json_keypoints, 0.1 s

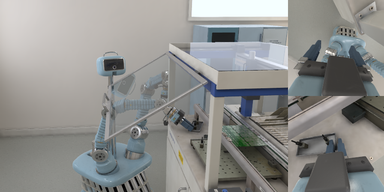R 637 -7 854, 78 27 -56, 33 -94 0, 15. L 321 203 864, 0 0 -100, 0 -100 0, 94. Camera 1428 -1399 1506, -61 74 -28, 77 63 0
{"right": {"points": [543.1, -40.0, 921.1, 631.4, 9.5, 854.3, 643.0, -23.7, 854.3]}, "left": {"points": [321.0, 202.8, 984.5, 320.8, 145.8, 864.5, 320.8, 259.8, 864.4]}}

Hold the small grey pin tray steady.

{"right": {"points": [542.8, -40.6, 921.5, 630.9, 8.9, 854.6, 642.6, -24.4, 854.5]}, "left": {"points": [320.8, 202.8, 984.5, 320.7, 145.8, 864.6, 320.7, 259.8, 864.5]}}
